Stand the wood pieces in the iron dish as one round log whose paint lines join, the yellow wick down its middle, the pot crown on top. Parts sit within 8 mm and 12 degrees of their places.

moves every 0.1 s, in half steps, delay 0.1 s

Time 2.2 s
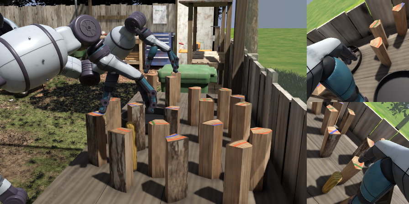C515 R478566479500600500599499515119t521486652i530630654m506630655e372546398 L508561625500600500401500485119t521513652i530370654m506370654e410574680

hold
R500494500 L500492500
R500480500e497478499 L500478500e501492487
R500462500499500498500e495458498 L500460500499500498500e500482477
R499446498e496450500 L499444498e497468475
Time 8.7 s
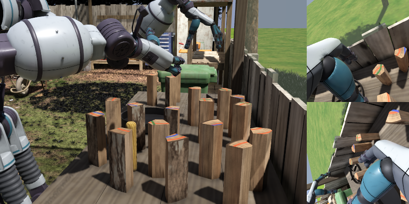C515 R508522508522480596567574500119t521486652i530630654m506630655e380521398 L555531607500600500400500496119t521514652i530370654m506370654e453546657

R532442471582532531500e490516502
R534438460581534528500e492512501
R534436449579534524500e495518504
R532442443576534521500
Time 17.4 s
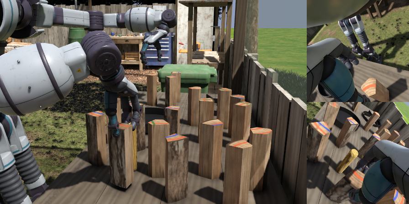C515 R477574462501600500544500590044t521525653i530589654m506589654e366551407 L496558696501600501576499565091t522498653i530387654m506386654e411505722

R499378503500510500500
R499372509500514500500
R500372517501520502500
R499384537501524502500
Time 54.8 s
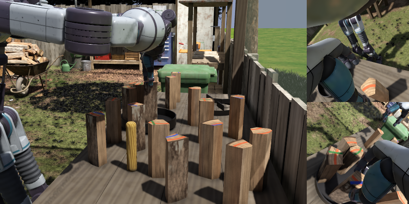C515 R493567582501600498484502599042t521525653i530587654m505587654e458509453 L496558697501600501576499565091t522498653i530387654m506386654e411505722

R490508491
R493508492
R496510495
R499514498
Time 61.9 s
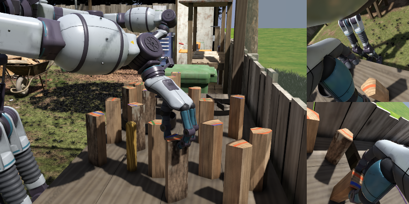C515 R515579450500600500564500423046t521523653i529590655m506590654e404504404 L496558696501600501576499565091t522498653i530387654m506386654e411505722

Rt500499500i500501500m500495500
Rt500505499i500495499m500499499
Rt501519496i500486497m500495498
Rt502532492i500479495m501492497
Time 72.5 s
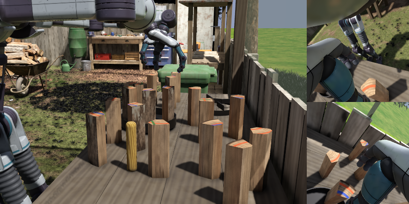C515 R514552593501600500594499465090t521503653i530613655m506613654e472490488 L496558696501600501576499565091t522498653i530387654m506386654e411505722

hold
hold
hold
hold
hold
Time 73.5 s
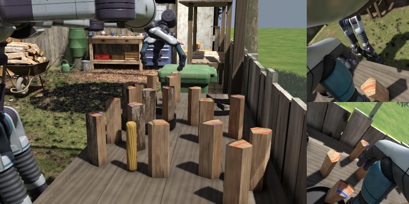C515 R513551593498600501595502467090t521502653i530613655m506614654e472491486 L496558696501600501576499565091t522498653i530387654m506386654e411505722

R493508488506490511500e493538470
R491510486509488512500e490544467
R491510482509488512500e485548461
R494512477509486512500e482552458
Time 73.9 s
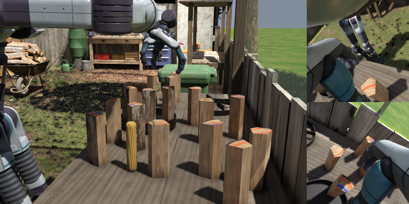C515 R512553591490599505596511475090t521502653i530613655m506614654e470499480 L496558696501600501576499565091t522498653i530387654m506386654e411505722

R493512470511486513500e479558455
R494512466511484513500e475562450
R497510458512484510500e472562447
R498510454514484508500e466562442
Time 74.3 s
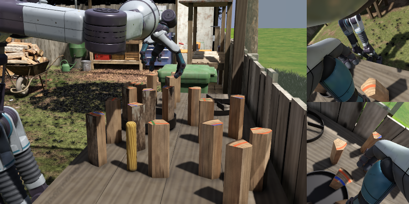C515 R510555586481598510597520485091t521502653i530613655m506614654e466511471 L496558696501600501576499565091t522498653i530387654m506386654e411505722

R498512448514482508500e459564443
R499510441513482506500e453562443
R500512432512484504500e448560440
R502512425511484502500e445558437
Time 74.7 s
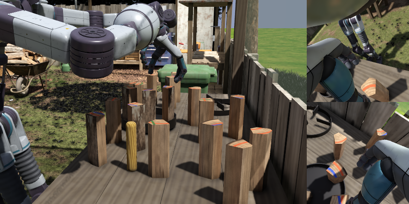C515 R509557574473595517596527502091t521502653i530613655m506614654e457525458 L496558696501600501576499565091t522498653i530387654m506386654e411505722

R502514418511484500500e440556437
R502512414509486497500e437552438
R500510408509486495500e433544440
R497510405506486493500e429538441
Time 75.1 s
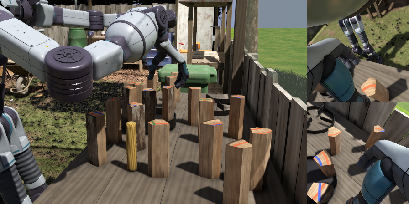C515 R509560557471594521595526515091t521502653i530613655m506614654e444537445 L496558696501600501576499565091t522498653i530387654m506386654e411505722

R495510401504486492500e428532444
R495508401503486490500e429528445
R493508400500488489500e429522447
R492506403498488488500e430516449
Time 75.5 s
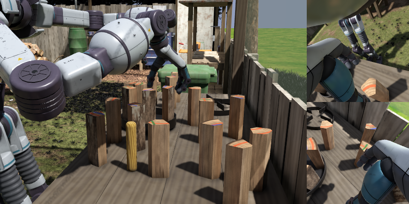C515 R509562536475594521595519527091t521502653i530613655m506614654e429544432 L496558696501600501576499565091t522498653i530387654m506386654e411505722

R490502405495488487500e431508453
R487500409495488487500e435504456
R486498411493490488500e438498459
R486496418491490488500e442496464
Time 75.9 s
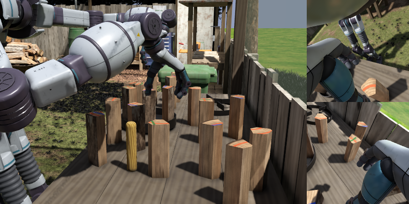C515 R507562515483597517593510535091t521502653i530613655m506614654e413546422 L496558696501600501576499565091t522498653i530387654m506386654e411505722

R489492423491490488500e448492468
R488494432491490488500e453490471
R488494438490492491500e458488473
R490490444490492491500e464486477
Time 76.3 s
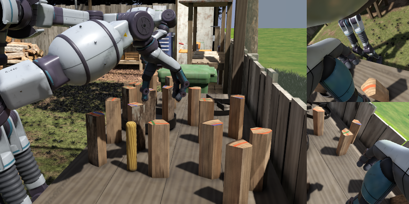C515 R505561498492599510591503541091t521502653i530613655m506614654e401545414 L496558696501600501576499565091t522498653i530387654m506386654e411505722

R491488452490492491500e467486480
R489492459491494493500e473490484
R492492467493494494500e478490487
R495494474494496496500e483490489
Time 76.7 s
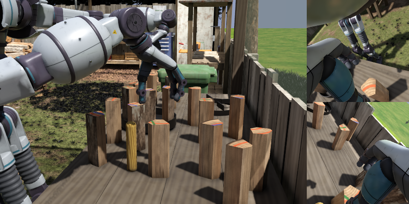C515 R503559487498600503589500546091t521502653i530613655m506614654e394542409 L496558696501600501576499565091t522498653i530387654m506386654e411505722

R497494480495498498500e489492493
R498496488497498499500
hold
hold
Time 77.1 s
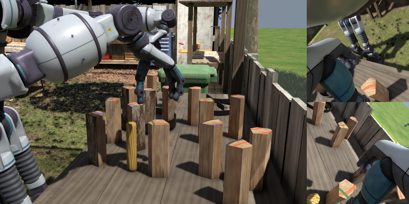C515 R502558482501600500588499548091t521502653i530613655m506614654e390540408 L496558696501600501576499565091t522498653i530387654m506386654e411505722

hold
hold
R500512500t500506500i500496500m500496500
R500528500500502500500t500507500i500495500m500495500
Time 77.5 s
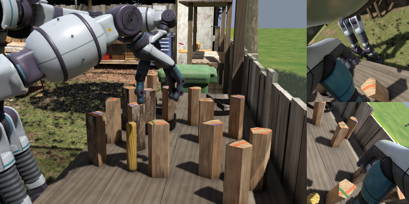C515 R502558482500600500588500548090t521503653i530613654m506614654e390540408 L496558696501600501576499565091t522498653i530387654m506386654e411505722

R500550500500504500500t500507500i500495500m500495500
R500564500500506500500t500506500i500495500m500495500
R503568501t500505500i500495500m500495500
R503562501t500505500i500495500m500495500
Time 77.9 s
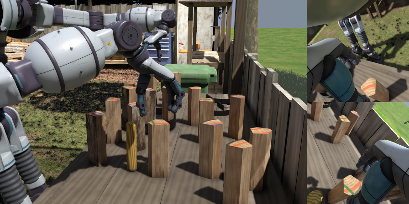C515 R502568482500600500589500546077t521510653i530607654m506608654e388543408 L496558696501600501576499565091t522498653i530387654m506386654e411505722

R500550500499502498500t500505500i500495500m500495500
R500534500t500504500i500495500m500495500
R498518501t500504500i500495500m500495500
Rt500504500i500495500m500495500
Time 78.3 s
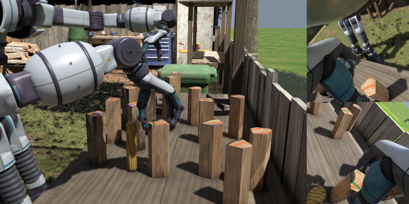C515 R502579482501600500589499545063t521517653i530600654m506600654e385547409 L496558696501600501576499565091t522498653i530387654m506386654e411505722

Ri500495500m500495500
Rt500503500i500495500m500495500
Rt500503500i500495500m500495500
Rt500504500i500499500m500495500
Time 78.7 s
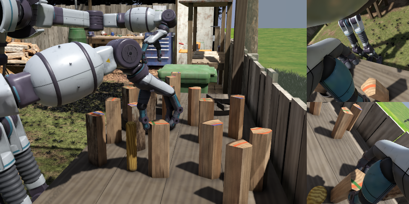C515 R502579482501600500589499545053t521520653i530594655m506594654e385547409 L496558696501600501576499565091t522498653i530387654m506386654e411505722

Rt500499500i500501500m500495500
Rt501506500i500496500m500499500
Rt502520497i500486498m500495498
Rt503533493i500479496m500491497
Rt503534491i500478494m500489496
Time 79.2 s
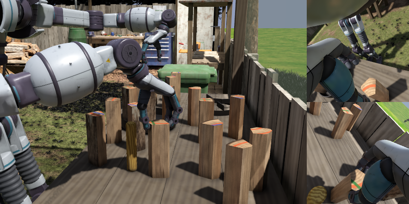C515 R502579482501600500589499545049t522522653i530592655m506592654e385547409 L496558696501600501576499565091t522498653i530387654m506386654e411505722

Rt503535491i500475494m501487497
hold
hold
R500488500i499476494
R500474500
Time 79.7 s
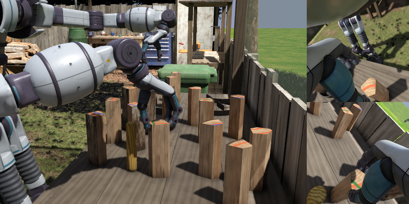C515 R502579482501600500589499545048t522523653i531592655m506591654e385547409 L496558696501600501576499565091t522498653i530387654m506386654e411505722

R500446504
R499420509
R497396520500504500500
R495384532501508502500
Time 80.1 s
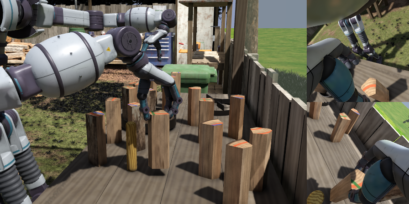C515 R502569483501600500589499545048t522523653i530592655m506591655e388544408 L496558696501600501576499565091t522498653i530387654m506386654e411505722

R492384548501512502500
R491390563500516500500
R489402581500518500500
R485412593500520500500
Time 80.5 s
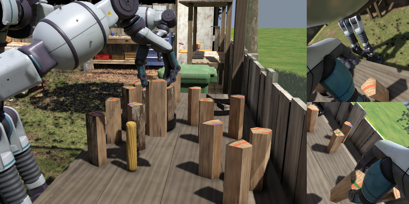C515 R501548491501600500592499538048t522523653i530592655m506591655e401541412 L496558696501600501576499565091t522498653i530387654m506386654e411505722

R484428606500522500500
R483440615500524500500
R483454620498524501500
R482464624498524501500
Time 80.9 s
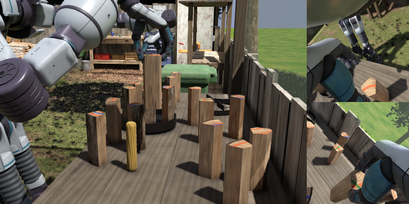C515 R497529514501600500598499521048t522523653i530592655m506591655e424541427 L496558696501600501576499565091t522498653i530387654m506386654e411505722

R481474627500522500500e602456586
R481482627500522500500e591414562
R481484620500522500500e584394559
R481486616503522501500e576396568
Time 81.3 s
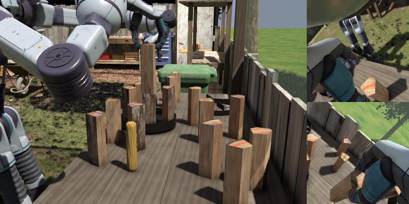C515 R493523541501600500600499503048t522523653i530592655m506591655e447531445 L496558696501600501576499565091t522498653i530387654m506386654e411505722

R481488616503522501500e570386574
R483488620502520499500e566376584
R482486624502522499500e558372600
R480486625503522501500e549378614
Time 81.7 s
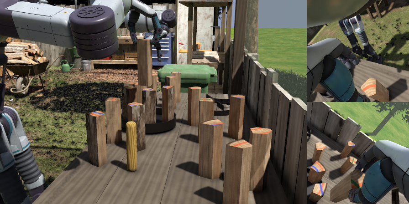C515 R489521563501600500599499488048t522523653i530592655m506591655e463506462 L496558696501600501576499565091t522498653i530387654m506386654e411505722

R480488614500520500500e534386609
R485498597500518500500e518394596
R489522568502516499500e507414570
R492550541502514499500e502440544
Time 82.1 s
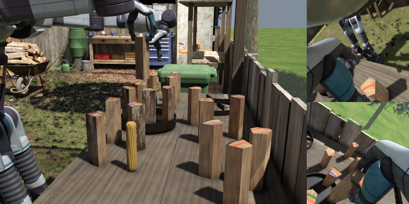C515 R485520591501600499596499471048t522523653i530592655m506591655e471481486 L496558697501600501576499565091t522498653i530387654m506386654e411505722

R496584518503514501500e499450530
R500602506502514499500e493440528
R502616499502514499500e491442533
R500618500502512499500e502484533
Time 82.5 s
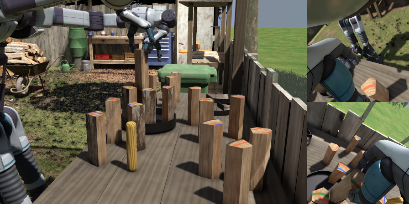C515 R484537597500600500592499461048t522523653i530592655m506591655e471468495 L496558696501600501576499565091t522498653i530387654m506386654e411505722

R500606500e511532524
R497594499500502500500e514552516
R501562497e508536510
R499540498e504524505
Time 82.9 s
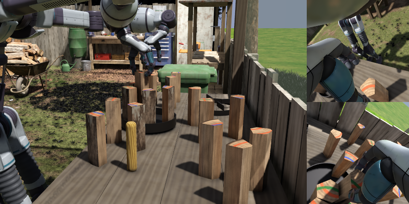C515 R484561597501600500590499455048t522523653i530592655m506591655e472471501 L496558697501600501576499565091t522498653i530387654m506386654e411505722

R497520499e501514502
Re500504500
hold
hold
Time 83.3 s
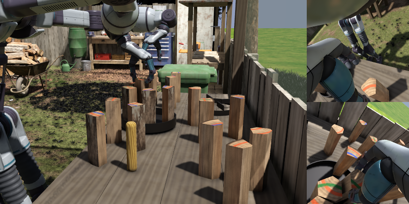C515 R484567597501600500589499455048t522523653i530592655m506591655e472475501 L496558696501600501576499565091t522498653i530387654m506386654e411505722

hold
hold
R501502502501502502500
R499504503
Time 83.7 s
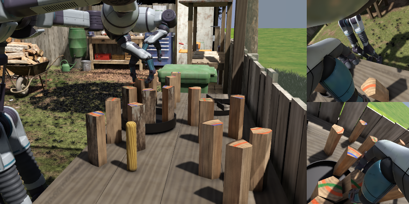C515 R484567597501600500590499455048t522523653i530592655m506591655e473475501 L496558696501600501576499565091t522498653i530387654m506386654e411505722

R491506505498502501500
R486504507
R484506508
R485504506
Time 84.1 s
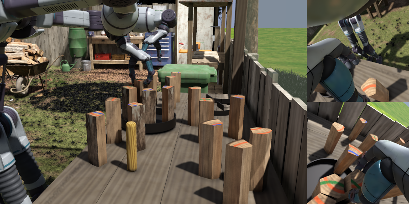C515 R483568597500600500589500454048t522523653i530592655m506591655e473476503 L496558696501600501576499565091t522498653i530387654m506386654e411505722

R487504505
R491506503
R496512501
R498518501501500502500
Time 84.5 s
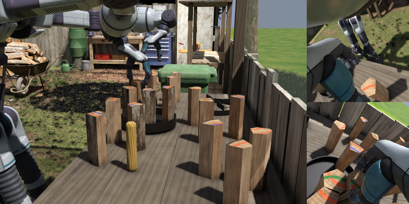C515 R480570599500600500589500454048t522523653i530592655m506591655e473477505 L496558696501600501576499565091t522498653i530387654m506386654e411505722

R500520500t502536490e501508504
R500520500e501506504
R500514500
R500510500
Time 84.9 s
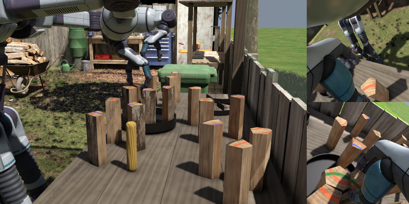C515 R480574599499600500589501454048t521523653i530592655m506591655e474480506 L496558696501600501576499565091t522498653i530387654m506386654e411505722

hold
hold
hold
Rt496491499i500510500m500512500
Rt495486499i500514500
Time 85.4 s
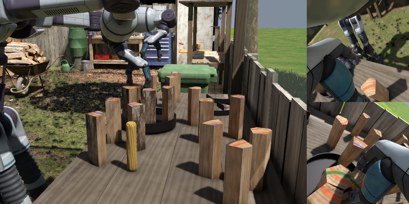C515 R480575599499600500589501454048t521523653i530592655m506591655e474481506 L496558696501600501576499565091t522498653i530387654m506386654e411505722

Rt496486499i500514500m501512500
R500502500t498492500i500506500m500504500
Rt500504500i500497500m500498500
Rt501509501i500494500m499496500
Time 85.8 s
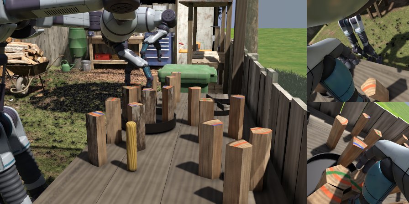C515 R480576599499600500589501454074t517510652i530605655m507604655e474481506 L496558696501600501576499565091t522498653i530387654m506386654e411505722

Rt501509501
hold
Rt500503500
hold
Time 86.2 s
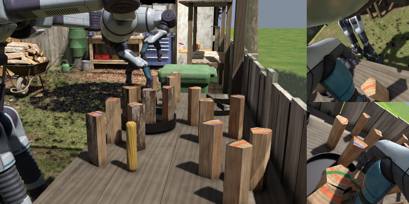C515 R480576599499600500589501454060t518519653i530600655m506600655e474481506 L496558696501600501576499565091t522498653i530387654m506386654e411505722

Rt501502499
Rt502502499
R500498500t504495500
R500486500t504490501i500504500m500504500
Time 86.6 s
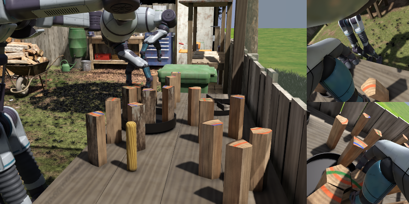C515 R480576599499600500589501454059t518521653i530600655m506600655e474481506 L496558696501600501576499565091t522498653i530387654m506386654e411505722

R502470499t503485501i500507500m500507500
R511454500500496500500t501488500i500510500m500510500
R527446503500488500500t500492500i500509500m500509500e491460482
R560448507500472500500t499496500e490456467
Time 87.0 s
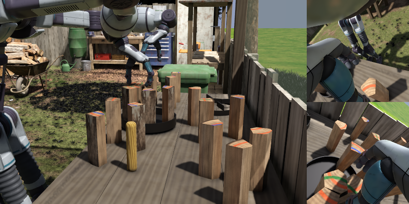C515 R482568599499600500590500456082t522506653i530608655m506608655e473478505 L496558696501600501576499565091t522498653i530387654m506386654e411505722

R591458511500456500500e489466453
R611474512502444499500e492484443
R624478512502436499500e490494440
R622486512502434499500e492506445
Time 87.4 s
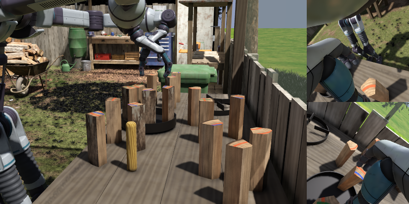C515 R502560602499600499599501489089t521503653i530612655m506612655e471470496 L496558696501600501576499565091t522498653i530387654m506386654e411505722

R618488514504436499500e495514457
R611494512504442499500e498522471
R607496512503448497500e501524485
R602498511503460497500e505524502
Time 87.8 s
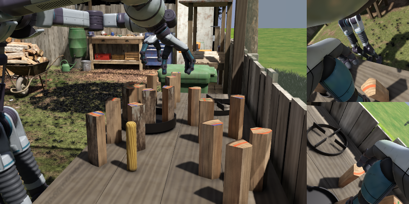C515 R523558605499600498595502530089t521503653i530612655m506612655e470472489 L496558696501600501576499565091t522498653i530387654m506386654e411505722

R593504510504474499500e508528516
R569504508504486499500e507522519
R543500506
R518500502
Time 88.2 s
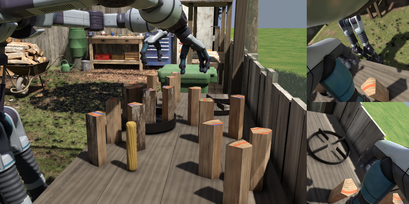C515 R544558607500600499586501550089t521503653i530612655m506612655e472477492 L496558696501600501576499565091t522498653i530387654m506386654e411505722

R504502500
hold
hold
hold
